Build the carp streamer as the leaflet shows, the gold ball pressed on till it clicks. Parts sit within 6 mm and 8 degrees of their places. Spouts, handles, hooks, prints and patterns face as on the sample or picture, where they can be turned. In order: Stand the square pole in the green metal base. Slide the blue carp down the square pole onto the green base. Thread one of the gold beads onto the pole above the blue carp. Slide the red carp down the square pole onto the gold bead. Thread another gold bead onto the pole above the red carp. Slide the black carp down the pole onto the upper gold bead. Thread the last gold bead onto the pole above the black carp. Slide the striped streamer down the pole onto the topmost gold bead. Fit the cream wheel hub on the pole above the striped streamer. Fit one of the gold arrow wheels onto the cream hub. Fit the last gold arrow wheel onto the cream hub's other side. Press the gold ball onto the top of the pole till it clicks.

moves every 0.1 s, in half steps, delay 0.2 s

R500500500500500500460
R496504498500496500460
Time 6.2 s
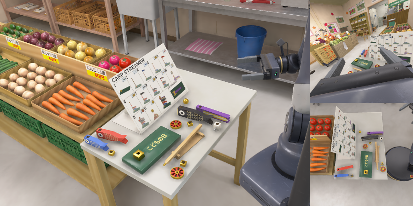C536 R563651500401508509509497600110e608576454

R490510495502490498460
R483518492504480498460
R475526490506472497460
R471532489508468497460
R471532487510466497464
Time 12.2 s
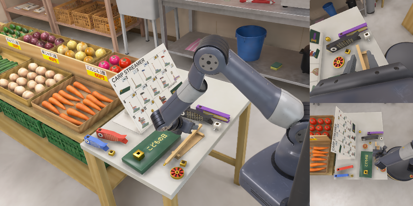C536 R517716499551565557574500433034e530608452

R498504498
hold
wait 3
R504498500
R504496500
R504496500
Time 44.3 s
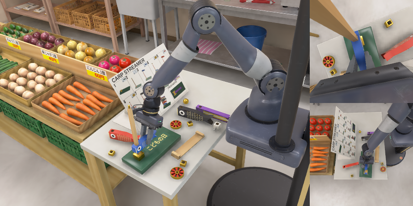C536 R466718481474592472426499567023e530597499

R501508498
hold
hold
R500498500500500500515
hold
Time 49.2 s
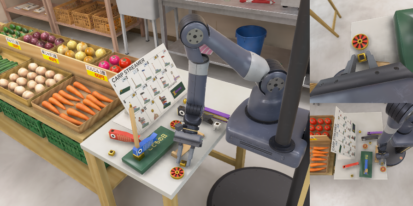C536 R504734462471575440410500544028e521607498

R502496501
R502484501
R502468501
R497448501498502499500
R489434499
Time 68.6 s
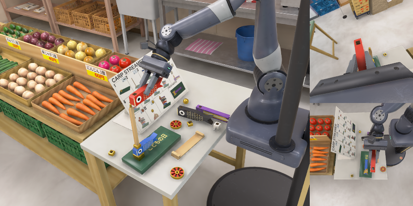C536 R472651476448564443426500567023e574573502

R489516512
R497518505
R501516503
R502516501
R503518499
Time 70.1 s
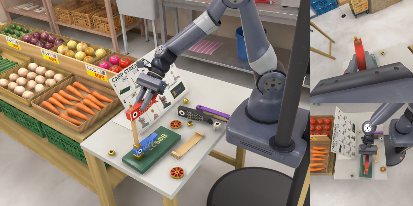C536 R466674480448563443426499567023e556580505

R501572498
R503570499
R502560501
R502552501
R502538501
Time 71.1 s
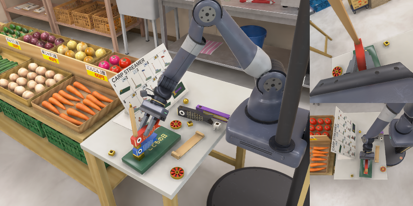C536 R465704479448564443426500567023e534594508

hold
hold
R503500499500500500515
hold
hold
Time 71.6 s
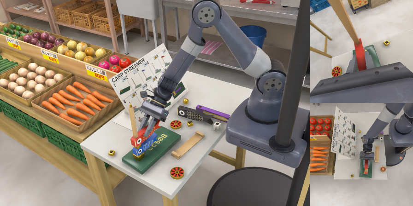C536 R465705479448564443426500567023e534594508

hold
R503496504
R510486512
R520476519500500500508
R527468527
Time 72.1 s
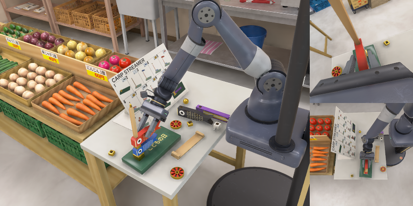C536 R465705480448564443426500567038e534594508

R521462533500498500500
R490460533502490496500
R453466530505484494500
R428490522510482489500
R417512509514484485500
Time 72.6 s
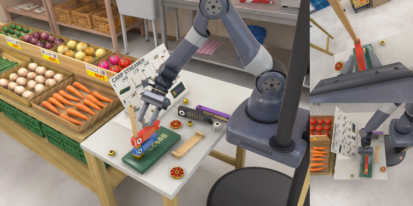C536 R467696487452566442423500564046e541589511

R418536499517484484500
R424550495519486485500
R430562496520488488500
R434566498521490490500
R438564498519492494500
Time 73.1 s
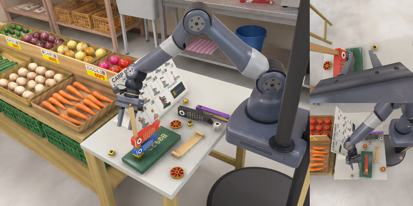C536 R444703488471580447414503551046e527602511

R446558500518494496500
R461544498514496498500
R476528499509498500500
R488512501
hold
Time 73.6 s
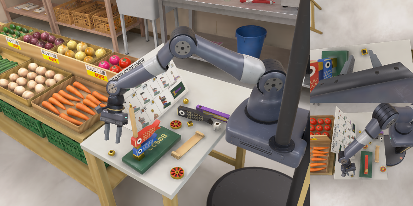C536 R429719488479588458411501546046e513622507

R502496501501500503500
hold
hold
hold
hold
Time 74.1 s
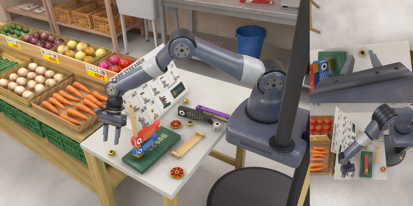C536 R428720488478589459411499546046e512624507

hold
R503496499
hold
R503498499
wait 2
R501512498
R500528496
R497540492
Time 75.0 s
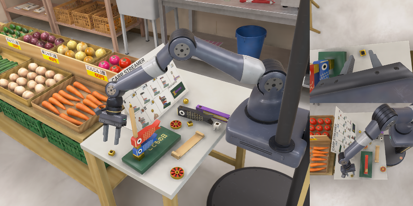C536 R428720488478589459411499546046e512623506

R496542491
R497536492
R500526496
R500518496
R500516496
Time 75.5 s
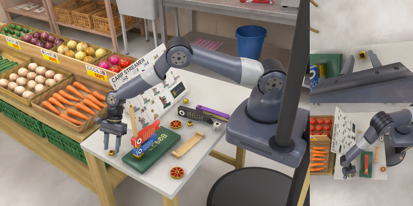C536 R427731485478589459411499546046e509631506

R501510498
hold
hold
R503498499500500500460
R503498499500500500460
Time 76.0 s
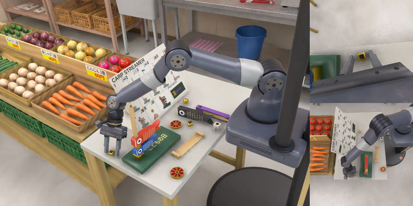C536 R427734485478589459411499546046e508634505

R503498499500500500460
hold
R502496501
hold
R502494501
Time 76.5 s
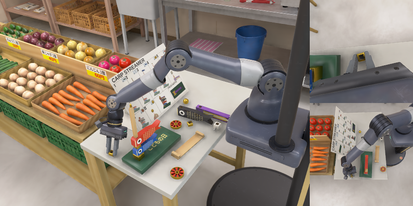C536 R427734485478589459411499546023e508634505

R502480501
R504462502
R513442505
R528430512503502499500
R548422520499504497500
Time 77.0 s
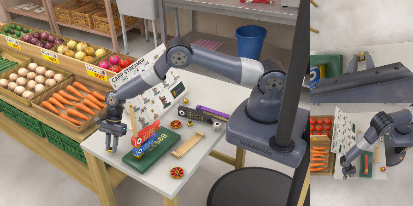C536 R427728485478589459411499546023e509631505

R563424525495504497500
R571424527495504497500
R576426527496504495500
R575428529497504496500
R575428529497506496500
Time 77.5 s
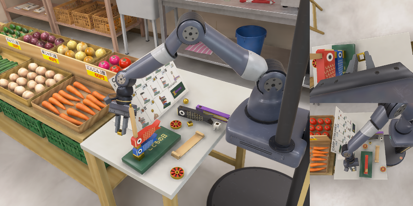C536 R442708491478588458413502549023e520609508

R575426529498506499500
R572428530502504501500
R567430532504506502500
R561434531504506502500
R544450524503504504500
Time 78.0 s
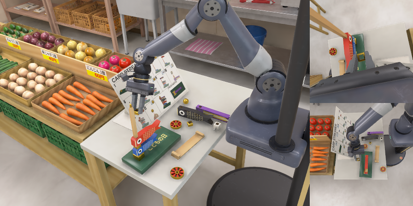C536 R462689499476588459416502554023e540590510

R529466517
R515484510502502501500
hold
hold
R500498500
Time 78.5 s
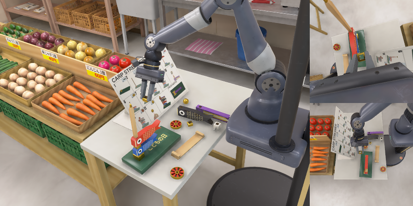C536 R471680504473588462418499557023e554581510

hold
hold
hold
R500498500
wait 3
B498502500
B492508500
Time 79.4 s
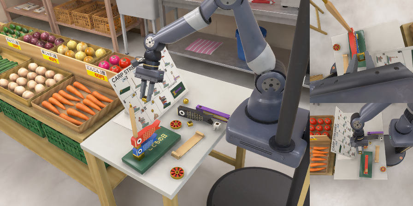C536 R471680504473588462418499557023e553581510

B483516500
B475524500
B467531501
B462536501
B457541501
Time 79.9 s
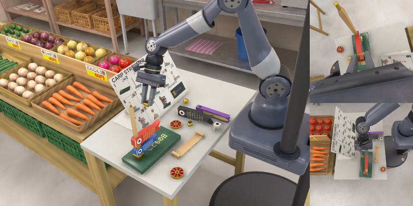C536 R473679493473588462418499557023e555581501

B455544500
B454544500
B455542501
B457541501
B462537501
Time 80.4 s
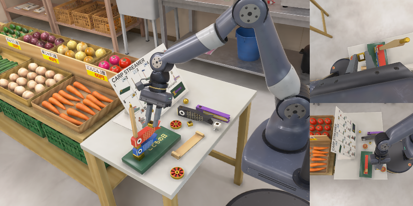C536 R477680459473588462418499557023e560581469

B468531500
B475523500
B483516500
B492508500
hold
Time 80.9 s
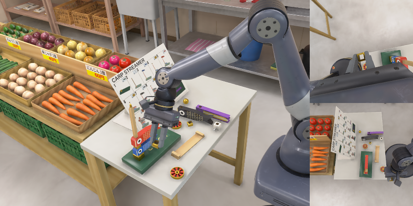C536 R482679434473588462417499556023e564581442

hold
hold
hold
hold
hold
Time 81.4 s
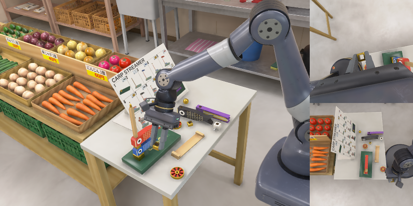C536 R482680433473588462418499557023e564581439

R494488515500502500500
R488476532
R480460553498506499500
R472448567498508499500
R467442577500510500500
R465440581500510500500
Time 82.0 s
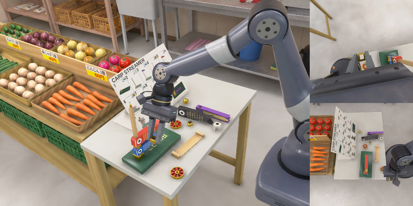C536 R479675440473588462419500559023e564582441

R467444577502510501500
R470448572502510501500
R478460556502508501500
R485476537502504501500
R494486517502502501500
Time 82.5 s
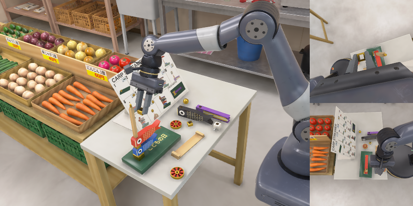C536 R469659460469589465425500566023e560585449

R500494504
hold
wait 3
R503500499
hold
hold
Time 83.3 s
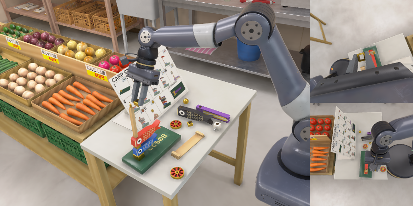C536 R467656465468589467426499567023e559587451

R504498500
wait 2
R491500509
R478500520
R471502526499500502500
R471504526
R478510520499500502500
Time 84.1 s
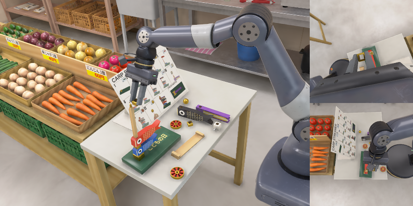C536 R464656467469589467426499567023e557588452

R487514511
R495516504
R502514501
R503516499
R503516499
